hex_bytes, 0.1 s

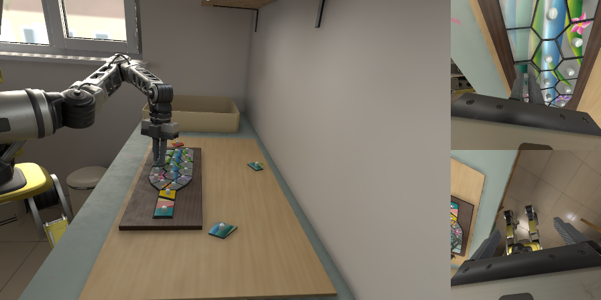R -459 100 300, 0 100 0, -71 0 -71, 110. L -193 377 784, -4 99 -12, 96 0 -28, 11. Base. Camera 431, 3 39 92, 100 -7 0

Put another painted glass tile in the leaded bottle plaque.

80080080080080080000080380081B800800800FFF800800800
